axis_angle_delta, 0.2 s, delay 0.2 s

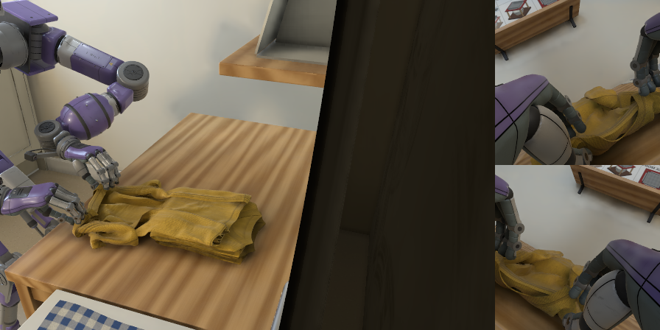R 511 -163 36, 55 38 -74, 70 27 66, 19, tips 15 30 125, 21 63 125, 4 64 125, -12 64 122. L 488 -41 37, 65 -18 -74, -75 2 -66, 20, tips 15 -29 124, 21 -64 125, 4 -64 125, -13 -64 122. Base. Camera 1136 -702 592, -32 81 -49, 92 38 3

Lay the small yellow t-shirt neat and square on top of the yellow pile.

right position: -1.9 -0.3 0.2; rotation: 0.00 1.00 0.03 0.5; gripper: 1.9; thumb: 0.0 0.0 0.0; index: 0.0 0.0 0.0; middle: 0.0 0.0 0.0; ring: 0.0 0.0 0.0
left position: -1.8 -0.4 0.1; rotation: -0.19 0.98 -0.11 0.5; gripper: 2.0; thumb: 0.0 0.0 0.0; index: 0.0 0.0 0.0; middle: 0.0 0.0 0.0; ring: 0.0 0.0 0.0
